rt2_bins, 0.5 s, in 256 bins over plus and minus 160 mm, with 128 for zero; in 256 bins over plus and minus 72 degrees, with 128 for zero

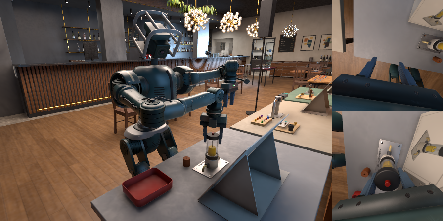R 416 -7 139, 1 0 -100, 91 41 1, 55. L 343 273 242, 1 0 -100, -2 -100 0, 60. Base. Camera 812 -697 512, -68 68 -29, 71 70 -2

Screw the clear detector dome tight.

0 128 128 128 128 128 128 93 128 128 128 128 128 128 116 128 128 128
